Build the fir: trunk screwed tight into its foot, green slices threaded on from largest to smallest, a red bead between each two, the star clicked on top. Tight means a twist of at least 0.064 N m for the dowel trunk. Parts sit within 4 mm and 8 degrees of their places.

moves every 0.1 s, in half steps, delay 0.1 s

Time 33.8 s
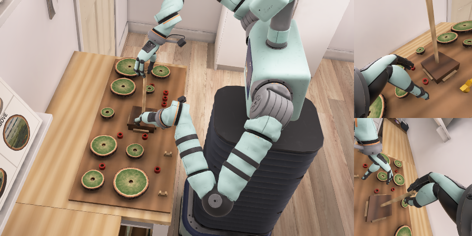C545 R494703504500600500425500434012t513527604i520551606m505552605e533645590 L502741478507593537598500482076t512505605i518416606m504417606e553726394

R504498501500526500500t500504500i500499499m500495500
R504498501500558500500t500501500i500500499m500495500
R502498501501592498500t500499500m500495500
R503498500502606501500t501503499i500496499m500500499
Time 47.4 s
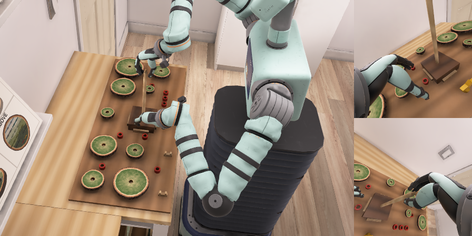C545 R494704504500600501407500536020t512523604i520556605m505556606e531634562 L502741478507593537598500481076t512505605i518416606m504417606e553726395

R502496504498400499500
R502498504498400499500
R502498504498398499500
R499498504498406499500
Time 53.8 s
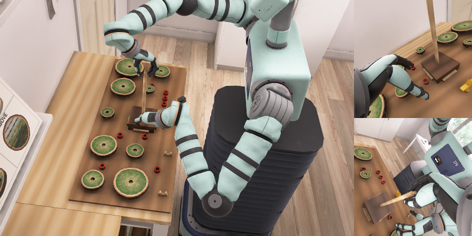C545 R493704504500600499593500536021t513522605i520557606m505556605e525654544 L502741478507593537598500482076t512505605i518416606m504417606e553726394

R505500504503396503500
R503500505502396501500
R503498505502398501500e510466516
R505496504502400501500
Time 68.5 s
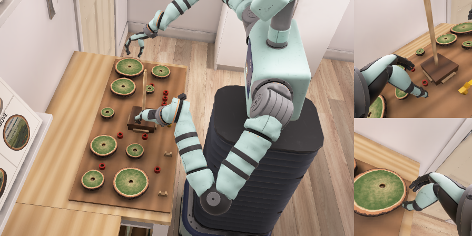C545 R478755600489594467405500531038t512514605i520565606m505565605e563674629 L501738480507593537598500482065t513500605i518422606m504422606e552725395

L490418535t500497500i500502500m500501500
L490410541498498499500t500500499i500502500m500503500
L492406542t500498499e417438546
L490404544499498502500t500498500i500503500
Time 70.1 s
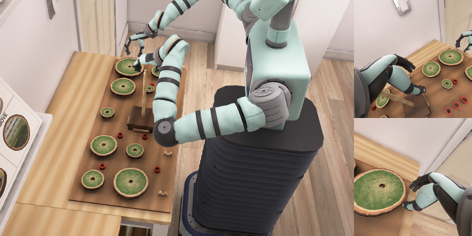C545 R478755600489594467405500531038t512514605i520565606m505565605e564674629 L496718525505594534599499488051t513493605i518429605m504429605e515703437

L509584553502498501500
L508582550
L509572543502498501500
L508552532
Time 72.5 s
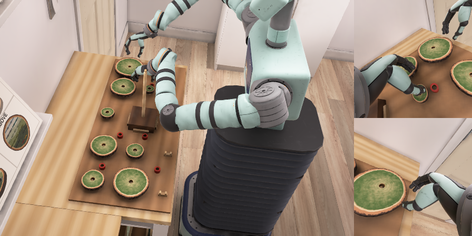C545 R478755600489594467405500531038t512514605i520565606m505565605e564674629 L491752553511594531599492487051t513493605i518429605m504429605e520711460

L438522542502498504500e504458565
L435506533505498509500e508460558
L438494522506498512500e508466548
L450488514506496512500e508476538
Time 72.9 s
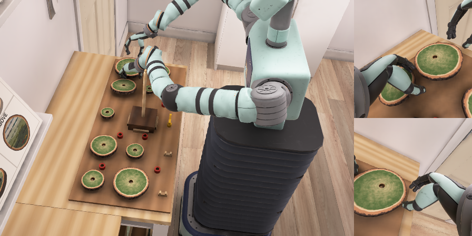C545 R478755600489594467405500531038t512514605i520565606m505565605e564674629 L477756562509594532599495488051t513493605i518429605m504429605e521702473

L469488506e508486525
L487490500502500504500
hold
hold
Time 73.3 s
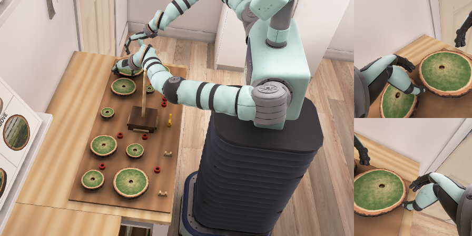C545 R478755600489594467405500531038t512514605i520565606m505565605e564674629 L471755564504594534599500489051t513493605i518429605m504429605e522698478

hold
hold
L504496498
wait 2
R503508497 L505508497e502500507
R503520497 L505520497e506498512
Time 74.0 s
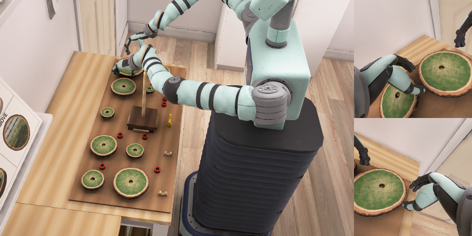C545 R478755600489594467405500531038t512514605i520565606m505565605e564674629 L471755564504594534599500489051t513493605i518429605m504429605e522698478

R503522497 L504520498e507498516
R502514494 L503512500e510500516
R502506491 L503504503e509498518
R502498488 L505498507e509496520
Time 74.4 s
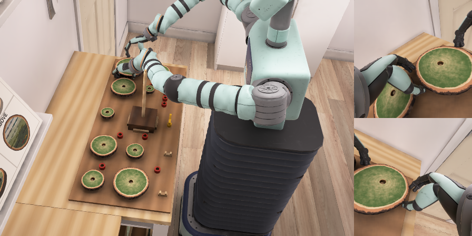C545 R478760599489594467405500531038t512514605i520565606m505565605e563677629 L472760564504594534599500489051t513493605i518429605m504429605e523698480

R502496488 L503496505e509498518
R500496490 L505496504
Rt503500500i501499499 L506496502
R501492493 L506492502t503499500
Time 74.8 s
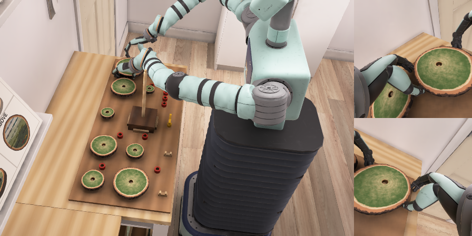C545 R478760598489594468405500531038t510514604i519565606m505565605e562678629 L472760565504594534599500489052t511494604i517428605m504429605e524697483

R501476493t504499500i502499499 L507476501
R501456493i502499500 L507456501t504499500
R502432491t505500500 L506432499502498501500t505499500
R502412488500498500500i502498500 L509414495i502502500
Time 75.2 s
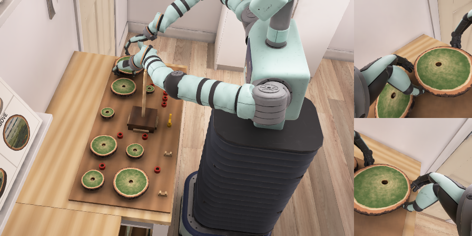C545 R478756598489594468405500531039t511513604i520565605m505565605e563675629 L471755566503594534599500490052t510493604i517427605m504429605e522694481

R503406471500496500500t505500500 L511404480501498498500t506499500e471446466
R504406454t506501500i501498500 L510404465t506499501e468442454
R505408443498496499500 L510408452t507499501
R506412435t506501501 L511412445501498498500i502502501
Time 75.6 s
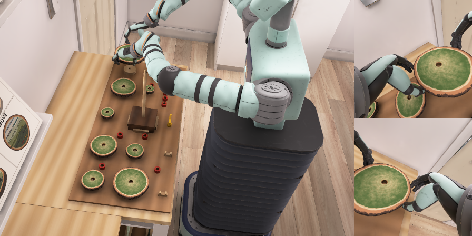C545 R478737594489594468405500530039t511513604i520565605m505565605e566665630 L472737561502594534600500492053t510494604i517428605m504429605e515683472

R506414433500496500500i501498501 L512414440e481462441
R506414433499496502500t506501501 L512414443498498499500t507498500
R507414431497496500500t507501500 L512414443t505499500
R507416431498496499500t507502500i500497500 L512414443501498498500t502494500i500504500m500502500
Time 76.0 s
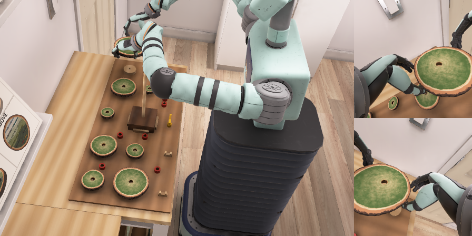C545 R479718582490594468404499528039t511513605i521565606m505565605e567658628 L474718548502594534600501494053t511494605i518427606m504429605e511673458

R507414431e478466480 L512414443t502489500i500507500m500503500
R507416428500496500500t507502500e476462476 L512418440498498499500t502487499i500509499m500504500
R507426421i500498499 L514428432498498499500t503490500i501508500
R509444412498496499500 L514442422t504495500i501506500m499500500
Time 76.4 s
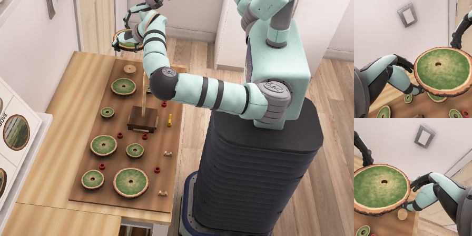C545 R480701568491594467404500526039t512513605i520565606m505565605e563651625 L476701535501594534600500496048t509490604i517427606m504431605e510662444

R509468402t507503500 L515466412500498500500t504499500i501504500
R510490398500496500500 L514490406t504501500i501503500m500498500
R510500405 L512502415t505501500m500498500
R510504421t507503500i501498500 L512504430500500497500t505501500i501502500
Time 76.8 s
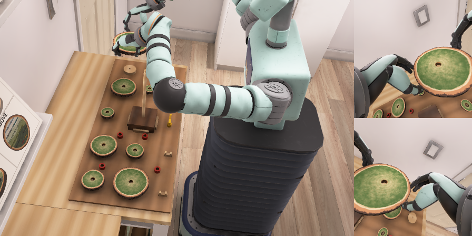C545 R482694549492594467403500524039t512513605i520564605m505565605e554646617 L478694516500594534600501497048t508490604i516427605m503432605e514658426

R508502442 L512502450t505502500m500498500
R507500459t508504500 L511500468500500500500t505502501i501501500
R505500471497498500500 L508498481
R504498480t508504499 L506498487
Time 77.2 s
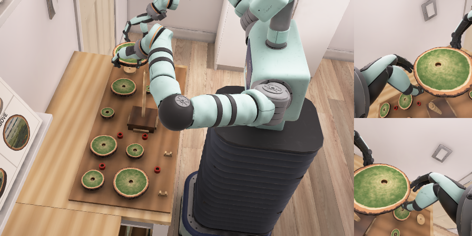C545 R483695536492594468403500524039t512513605i520565605m505565605e547645610 L479695503501594535600500498051t508492604i516427605m503430605e517659414

R503498484 L506498492
L504498495500500500500t504498500i502503500m500501500
R502496491 Lt504493500i502506500m500502500
R502496494i500498500 Lt504489500i502509500m500503500
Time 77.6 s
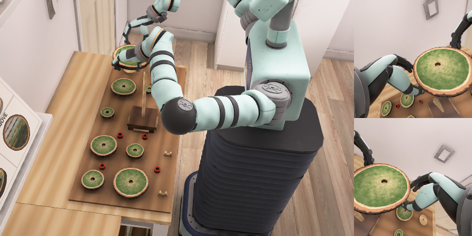C545 R483695534492594467403500523038t513514604i521565605m505565605e545645608 L480695501501594534600500498052t509493604i516426605m503429605e519659412

L505496504t504492500i502508500
Ri500497500 Lt505496500i502506500m500501500
R505496494 L506496502t505499500i502504500m500499500
R517498483t506504500 L518496491t504500500m500498500
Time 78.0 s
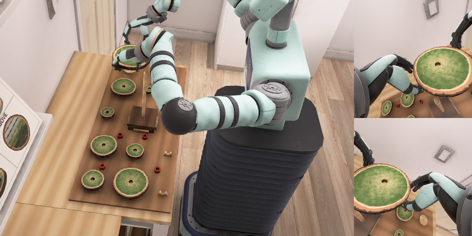C545 R483695534492594467403500523038t513514604i520565605m505565605e545645608 L480695500501594534600500499048t508490604i516426605m503432605e519659412

R529498470 L532496480t504501500i501503500
R539496462e491484480 L541496469497500500500
R541496459e491482480 L543496465t505501501
R537498463498500499500e489486478 L539496470i502502501m500499501
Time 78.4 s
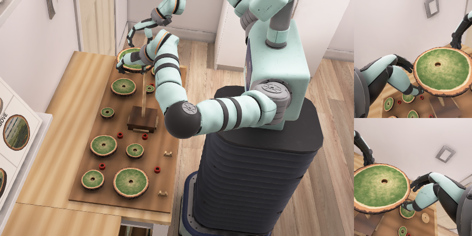C545 R488696529492594467403500523038t513514604i520565605m505565605e544642606 L485695496500594533600500499051t508492604i516426605m503430605e522658407

R532500470i500497499 L534498476
R524500476t506504500 L527498483m500499500
R518500481497500500500 L520500488t504496500i501505500m500501500
R513502487 L514502496t504492500i501508500m500503499
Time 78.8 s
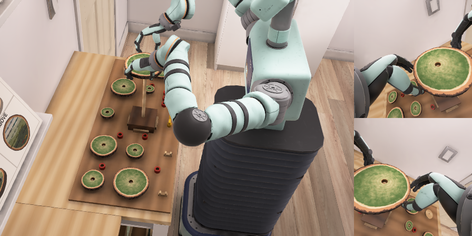C545 R494696523492594466403500523038t513514604i520565605m505565605e543640602 L491695490500594533600500499053t509493605i516425605m503429606e526656401

R509506492 L510504500t504488499i501510499m500504499
R504512495i500497500 L506510502i501510500
R503516497 L505516504t505494500i501507500m500501500
R503520497 L505520504t505498500i501505500m500498500
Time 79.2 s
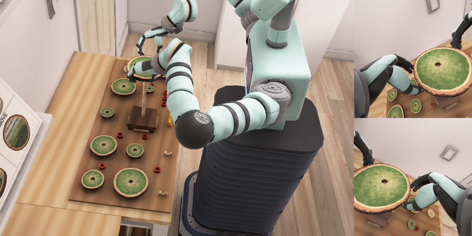C545 R496698521492593465403500522038t513514604i520565605m505565605e542640602 L493697488500594533600500499046t508489604i516427605m503433604e527657399

R503526497 L505526504t505501500i502504500
R504538495 L505536504t505502500i502503500
R504548495 L505550504t505502501m500498501
R503566497 L503566505i501502501
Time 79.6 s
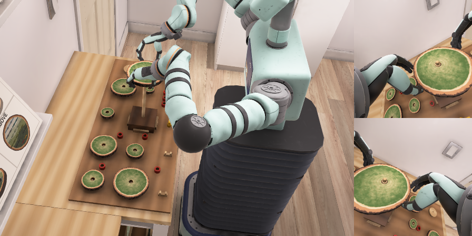C545 R496704521492593465403500522038t512514604i520565605m505565605e539644601 L493704488501594533600500499049t508490604i516427605m503431604e526661399

R501582498 L503580505t505502501
R503588497i500496500 L505588504
R503588497e474558487 L505590504i502502500
R503588497e477562487 L505588504t504497500i501504500m500501500
